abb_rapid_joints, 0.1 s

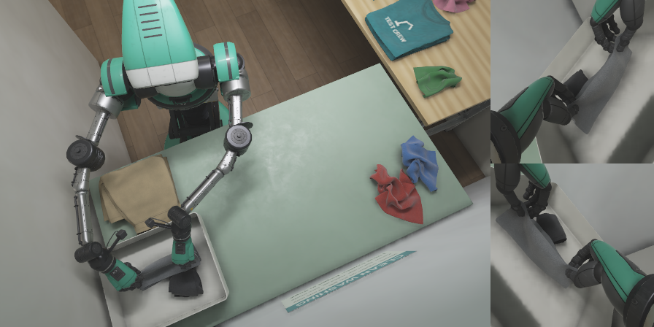R joints 108 28 -88 36 111 -56 -34, 779 -230 82, 8 6 -100, 80 59 10, 3, tips 17 41 122, 16 60 126, 3 58 125, -13 52 122, -28 53 109. L joints 104 1 -80 49 56 -62 42, 739 -64 79, 9 -3 -100, -98 19 -9, 3, tips 17 -42 122, 18 -61 125, 3 -59 124, -13 -55 122, -28 -56 109. Torso joints 136. Base. Camera 761 189 1206, -29 2 -96, 15 99 -2
T_ROB_R: MoveAbsJ [107.9,27.8,-88.2,36.0,111.1,-56.0,-34.2], vmax, fine, tool0;
T_ROB_R: g_MoveTo 3.1;
T_ROB_R: Set_thumb [16.9,41.1,122.5];
T_ROB_R: Set_index [15.7,60.3,125.8];
T_ROB_R: Set_middle [3.2,58.0,125.5];
T_ROB_R: Set_ring [-12.6,51.8,121.6];
T_ROB_R: Set_little [-27.7,52.6,109.1];
T_ROB_L: MoveAbsJ [103.7,1.2,-80.0,49.5,55.5,-62.4,42.1], vmax, fine, tool0;
T_ROB_L: g_MoveTo 2.8;
T_ROB_L: Set_thumb [17.1,-42.1,121.6];
T_ROB_L: Set_index [18.3,-61.0,125.2];
T_ROB_L: Set_middle [3.4,-58.8,124.5];
T_ROB_L: Set_ring [-13.0,-55.4,121.6];
T_ROB_L: Set_little [-27.9,-56.3,109.5];
Set_torso [135.8];
Set_base [0.0,0.0,0.0];

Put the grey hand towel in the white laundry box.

T_ROB_R: MoveAbsJ [107.6,31.4,-89.6,42.4,109.8,-55.2,-31.0], vmax, fine, tool0;
T_ROB_R: g_MoveTo 0.0;
T_ROB_R: Set_thumb [19.0,68.9,108.2];
T_ROB_R: Set_index [19.4,37.6,116.7];
T_ROB_R: Set_middle [4.8,48.0,120.4];
T_ROB_R: Set_ring [-12.5,51.2,121.2];
T_ROB_R: Set_little [-27.7,53.0,109.1];
T_ROB_L: MoveAbsJ [103.8,2.3,-82.1,52.4,56.6,-63.3,44.3], vmax, fine, tool0;
T_ROB_L: g_MoveTo 0.0;
T_ROB_L: Set_thumb [19.1,-67.1,108.4];
T_ROB_L: Set_index [19.5,-41.0,117.3];
T_ROB_L: Set_middle [4.2,-51.4,121.2];
T_ROB_L: Set_ring [-12.9,-54.5,121.2];
T_ROB_L: Set_little [-27.9,-56.2,109.5];
Set_base [0.0,-0.1,0.0];
